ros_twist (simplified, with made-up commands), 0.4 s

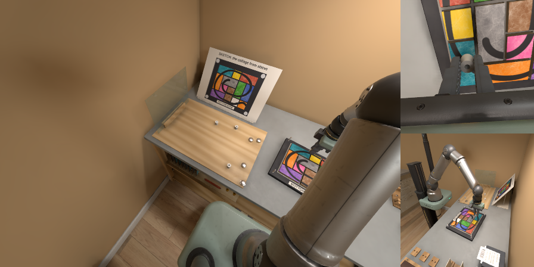R 544 -81 90, -1 0 -100, -99 13 1, 16. Base. Camera -6 188 690, 49 30 -82, 53 -85 0

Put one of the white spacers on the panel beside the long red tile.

twist: {linear: {x: 0.043, y: -0.274, z: 0.000}, angular: {x: -0.01, y: -0.01, z: 0.02}}
gripper: {position: 0.000}
cmd_vel: {linear: {x: 0.000, y: 0.000}, angular: {z: 0.000}}
